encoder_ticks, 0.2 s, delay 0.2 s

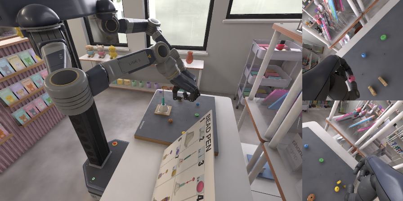R joints 35 79 -87 92 51 -68 51, 573 -104 199, 0 0 -100, 99 17 0, 15, tips 18 26 106, 17 69 108, 7 43 74, -10 40 66, -22 39 60. L joints 46 79 -113 87 45 -40 57, 568 190 71, 1 0 -100, -99 17 -1, 6, tips 18 -32 106, 18 -61 107, 6 -43 70, -10 -41 62, -21 -40 56. Torso joints 704. Base. Camera 602 -642 577, -26 78 -58, 96 29 -4
2451,2951,1054,3093,2633,1275,2628,15,18,26,106,17,69,108,7,43,74,-10,40,66,-22,39,60,2567,2944,760,3034,2559,1593,2699,6,18,-32,106,18,-61,107,6,-43,70,-10,-41,62,-21,-40,56,704,0,0,2048

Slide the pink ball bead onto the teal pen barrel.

2451,2954,1056,3093,2636,1272,2626,15,18,26,106,17,69,108,7,43,75,-10,40,66,-21,39,60,2523,3019,831,3206,2568,1420,2820,4,17,-32,105,18,-59,107,6,-43,70,-10,-41,62,-21,-40,56,702,0,0,2048
